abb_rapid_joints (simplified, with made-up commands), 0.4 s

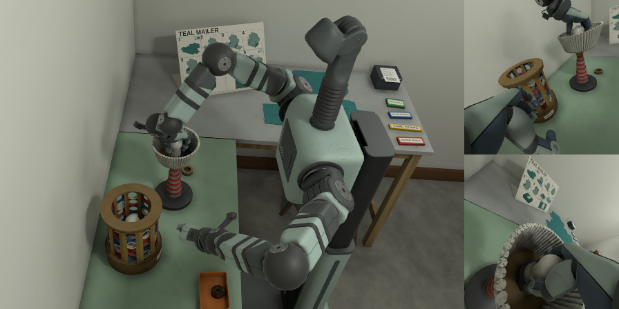R joints 126 -6 23 92 60 -56 110, 438 -203 244, 1 1 -100, -69 -73 -2, 31, tips 13 19 104, 18 62 105, 3 63 105, -10 59 102. L joints 124 53 24 132 4 10 -51, 384 123 210, -21 -40 -89, -89 46 0, 31, tips 13 -10 91, 13 -70 91, 5 -36 62, -8 -34 55. Torso joints 825. Base. Camera 495 928 1368, -16 -69 -70, -99 11 11
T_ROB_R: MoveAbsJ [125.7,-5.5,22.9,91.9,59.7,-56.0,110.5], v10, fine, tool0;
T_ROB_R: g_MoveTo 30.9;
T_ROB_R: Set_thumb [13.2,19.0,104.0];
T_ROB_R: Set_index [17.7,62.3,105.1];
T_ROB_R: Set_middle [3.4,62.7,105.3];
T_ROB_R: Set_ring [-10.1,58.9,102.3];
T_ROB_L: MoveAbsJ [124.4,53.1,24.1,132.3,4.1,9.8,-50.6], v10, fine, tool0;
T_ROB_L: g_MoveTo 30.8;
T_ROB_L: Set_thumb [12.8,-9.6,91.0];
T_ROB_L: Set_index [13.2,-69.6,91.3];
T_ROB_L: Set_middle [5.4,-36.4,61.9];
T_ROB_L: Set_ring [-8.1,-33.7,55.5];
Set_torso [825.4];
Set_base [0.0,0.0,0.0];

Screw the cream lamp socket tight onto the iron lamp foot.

T_ROB_R: MoveAbsJ [119.3,4.2,26.7,80.0,67.0,-68.4,129.7], v150, fine, tool0;
T_ROB_R: g_MoveTo 16.2;
T_ROB_R: Set_thumb [15.9,45.0,95.0];
T_ROB_R: Set_index [16.7,45.4,100.1];
T_ROB_R: Set_middle [4.0,52.3,102.3];
T_ROB_R: Set_ring [-10.1,59.3,102.4];
T_ROB_L: MoveAbsJ [124.5,53.2,24.0,132.2,4.1,9.7,-50.8], v10, fine, tool0;
T_ROB_L: g_MoveTo 31.0;
T_ROB_L: Set_thumb [12.8,-8.7,91.1];
T_ROB_L: Set_index [13.2,-69.7,91.2];
T_ROB_L: Set_middle [5.4,-36.4,62.0];
T_ROB_L: Set_ring [-8.1,-33.9,54.9];
Set_base [0.1,0.0,0.0];
